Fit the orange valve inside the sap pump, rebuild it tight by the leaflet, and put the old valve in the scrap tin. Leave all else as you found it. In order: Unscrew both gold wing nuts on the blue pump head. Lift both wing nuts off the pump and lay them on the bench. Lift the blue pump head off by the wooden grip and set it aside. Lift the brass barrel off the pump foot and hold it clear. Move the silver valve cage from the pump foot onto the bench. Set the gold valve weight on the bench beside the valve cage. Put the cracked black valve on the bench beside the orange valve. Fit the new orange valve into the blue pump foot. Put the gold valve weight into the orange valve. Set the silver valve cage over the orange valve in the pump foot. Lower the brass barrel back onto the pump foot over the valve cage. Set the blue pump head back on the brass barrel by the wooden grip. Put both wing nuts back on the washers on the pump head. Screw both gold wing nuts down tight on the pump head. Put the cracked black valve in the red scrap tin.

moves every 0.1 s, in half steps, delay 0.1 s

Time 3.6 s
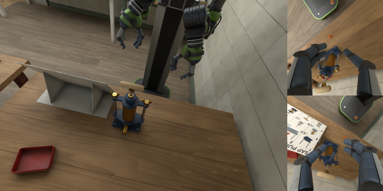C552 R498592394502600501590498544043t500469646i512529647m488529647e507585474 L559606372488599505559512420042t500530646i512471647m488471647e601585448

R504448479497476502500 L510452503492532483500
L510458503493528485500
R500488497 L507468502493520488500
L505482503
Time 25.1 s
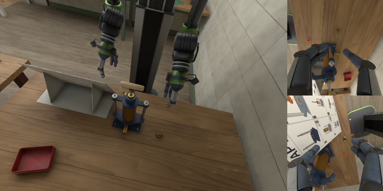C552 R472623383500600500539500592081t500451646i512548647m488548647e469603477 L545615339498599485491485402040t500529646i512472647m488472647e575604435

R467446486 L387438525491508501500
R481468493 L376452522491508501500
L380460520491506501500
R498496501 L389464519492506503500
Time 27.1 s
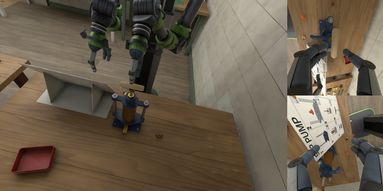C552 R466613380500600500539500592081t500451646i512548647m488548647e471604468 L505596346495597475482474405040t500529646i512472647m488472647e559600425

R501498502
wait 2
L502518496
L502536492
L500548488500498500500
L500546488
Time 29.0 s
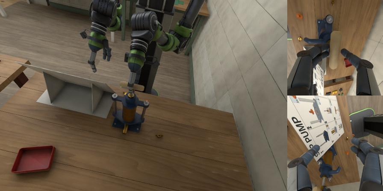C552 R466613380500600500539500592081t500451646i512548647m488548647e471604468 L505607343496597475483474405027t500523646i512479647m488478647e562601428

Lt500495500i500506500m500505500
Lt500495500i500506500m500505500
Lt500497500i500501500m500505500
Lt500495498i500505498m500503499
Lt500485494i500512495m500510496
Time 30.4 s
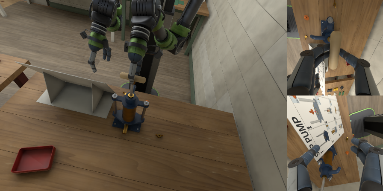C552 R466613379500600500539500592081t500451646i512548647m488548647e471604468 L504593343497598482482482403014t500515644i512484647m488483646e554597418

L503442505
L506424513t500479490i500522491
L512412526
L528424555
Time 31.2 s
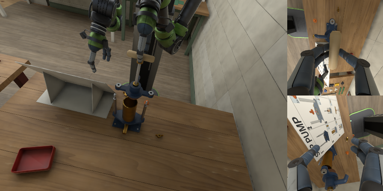C552 R466613380500600500539500592081t500451646i512548647m488548647e471604468 L513577356497598483484482403014t500514644i512483648m488483647e553596418

L623500514502470499500
L624510494502468499500
L624518482502468499500
L618532477500470500500
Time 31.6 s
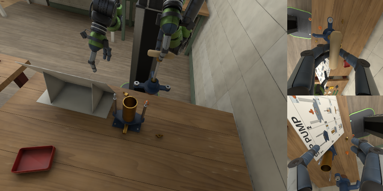C552 R466613380500600500539500592081t500451646i512548647m488548647e471604468 L531578359499599483498483401014t500515644i512484647m488483647e560599421

R504496502 L613544473500472500500
R523484488500496500500 L608554469499474498500
R544472469500494500500 L604558466499474498500
R564466445500492500500 L601562464499474498500
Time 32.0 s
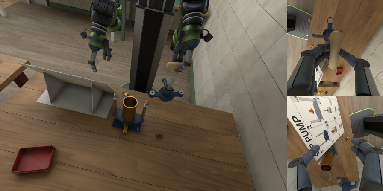C552 R467612379500600500538500592081t500451646i512548647m488548647e471604467 L551585354502599484515484402014t500515644i512484647m488483646e570602427

R575470428500492500500 L596568465499474498500
R573490413500490500500 L586580471500478500500
R564512407499490498500 L573590477499484498500
R556534405499490498500 L552600485499490498500
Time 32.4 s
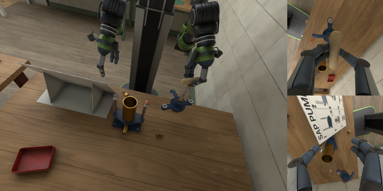C552 R478608367499600501534500594081t500451646i512548647m488548647e473603452 L567598348505599485529484406014t500515644i512484647m488483646e576604435

R553548409499490498500 L532604494
R559556422497490499500 L514600500
R564562437497490499500 L506592501
R568560454497492499500 L501578502498500501500
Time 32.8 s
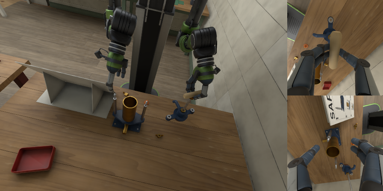C552 R488615351500600501528499596081t500451646i512548647m488548647e476601441 L575617345506599485533484407014t500515644i512484647m488483647e579604446

R568556469497492499500 L499566503
R560548478499494498500 L499548506t500480491m500521490
R551540487499494498500 L499532506
R532524491 L498514504
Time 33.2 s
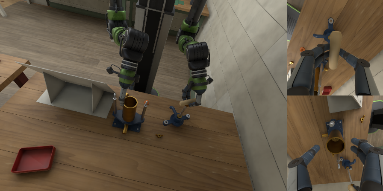C552 R500625344499600501523500597081t500451646i512548647m488548647e479600438 L575630345506599485533484407014t500515644i512484647m488483647e580604452

R516512499 L498504504
R504504502
R499502503
hold
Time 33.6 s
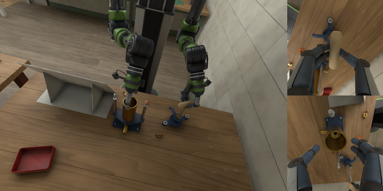C552 R505628343500600500522500598081t500451646i512548647m488548647e481599437 L575633345506599484533483407014t500515644i512484647m488484646e581604453

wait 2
R499498503
hold
R498498504
hold
R498498504
L498496501
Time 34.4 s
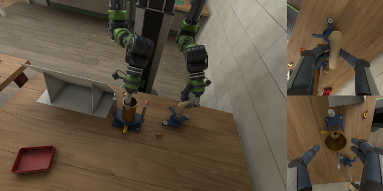C552 R504628343500600500522500598081t500451646i512548647m488548647e481599437 L575633345506599484533483407014t500515644i512484647m488484646e581604453

hold
hold
hold
L499492503
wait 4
R498498504
hold
hold
R499514503 L499500503t500486495i500516493m500515494
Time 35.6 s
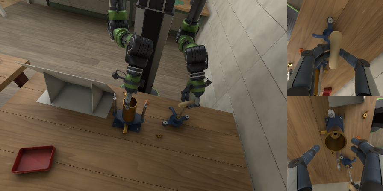C552 R504628343500600500522500598081t500451646i512548647m488548647e481599438 L575633345506599484533483407014t500515644i512484647m488484646e581604453

R499532503 Lt500496499i500505499m500505499
R499542503 L498500504t500501500i500499500m500499500
R498542501 L498498504t500502500i500498500m500497500
R498536501 L498486504t500503500i500497500m500497500
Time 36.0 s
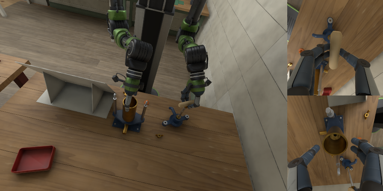C552 R504634343500600500522500598081t500451646i512548647m488548647e480600439 L575633345506599484533483407018t500517645i512482647m488482647e581604453

R498530501 L497470507t500504500i500495500m500496500
R498518501 L496450509t500511500i500489499m500491500
L496440512t500511500i500489498m500490499
R499502503 L495452510t500507500i500493499m500494499
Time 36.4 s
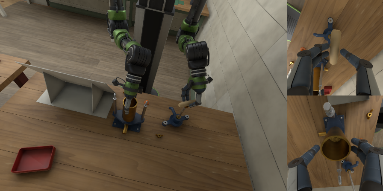C552 R504638343500600500522500598081t500451646i512548647m488548647e480600440 L575627346506599484533483407031t500524645i512475647m488476647e580604452

L497472507i500498500m500498500
hold
R499498503
Li500501500
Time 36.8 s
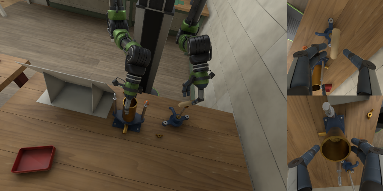C552 R504639343500600500522500598081t500451646i512548647m488548647e480600440 L575623347506599484533483407040t500529645i512471646m488472647e580604451

hold
hold
hold
L498498504
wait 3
Rt500503500i500496500m500497500 Lt500505500i500496500m500495500
Rt500504500i500495500m500496500 Lt500510500i500491500m500490500
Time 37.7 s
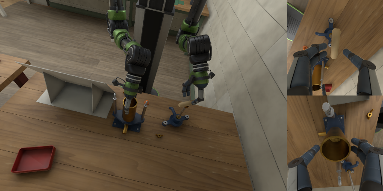C552 R504639343500600500522500598080t500451646i512548647m488548647e480600440 L574623347505599484533483407041t500529645i512471647m488472647e580604451

Li500491500
Rt500504500i500495500m500496500
Rt500504500i500495500m500496500
Rt500504500i500495500m500496500
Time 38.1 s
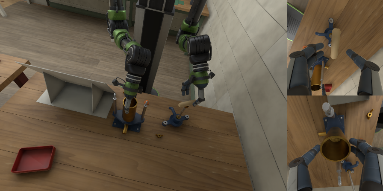C552 R504639343500600500522500598071t500455646i512543647m488544647e480600440 L574623347505599484533483407058t500538645i512463647m488463647e580604451

Rt500505500i500495500m500495500
Rt500505500i500495500m500495500
Rt500500499i500500499m500495500
Rt500509499i500493499m500493499
Rt500520496i500485498m500486498
Rt500528493i500479496m500480496
Rm500480496
Rt500528493i500477496m500477495
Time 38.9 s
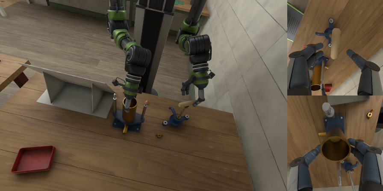C552 R504639343500600500522500598061t500461645i512539646m488540647e480600440 L574623347506599484533483407059t500538645i512462646m488462647e580604451

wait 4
L495500503
L476500511
R499494503 L451500520503498501500
R499474503 L428500529504498502500
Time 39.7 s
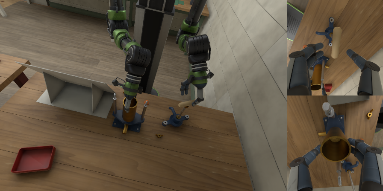C552 R504639343500600501522499598061t500461645i512539646m488539647e480600440 L571623348506599485533484407059t500539645i512462646m488462647e581604451

R498450501 L413502534506498501500
R498428497 L402502539507498503500
R495422492 L398502541507498503500
R487438475500502500500 L395502541507498503500
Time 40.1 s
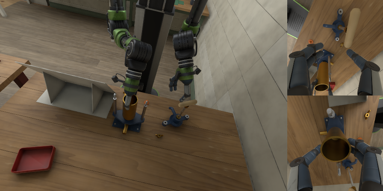C552 R504631343500600500522500598061t500461645i512539646m488539647e480600439 L558623353505599488534487407059t500539645i512462646m488462647e581604450

R477458457500504500500 L395504541507498503500
R459480436500506500500 L394508539507496503500
R440488425500508500500 L395514536508496505500
R416492435498510501500 L396524526
